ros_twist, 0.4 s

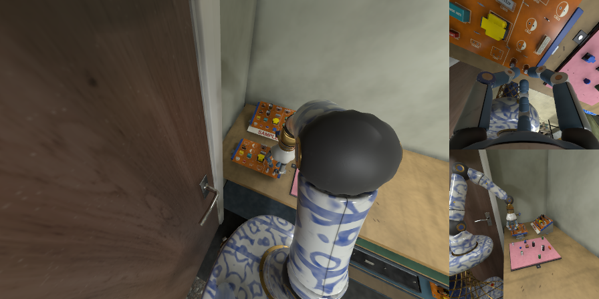R 412 130 80, -1 0 -100, -3 -100 0, 17, tips 0 -17 146, 14 8 146, -14 8 146. Base. Camera 6 183 678, 53 25 -81, 43 -90 0

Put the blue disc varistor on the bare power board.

twist: {linear: {x: 0.032, y: -0.248, z: 0.010}, angular: {x: 0.01, y: 0.00, z: -0.63}}
gripper: {position: 0.017}
thumb: {thumb_x: 0.000, thumb_y: 0.000, thumb_z: 0.000}
index: {index_x: 0.000, index_y: 0.000, index_z: 0.000}
middle: {middle_x: 0.000, middle_y: 0.000, middle_z: 0.000}
cmd_vel: {linear: {x: 0.000, y: 0.000}, angular: {z: 0.000}}
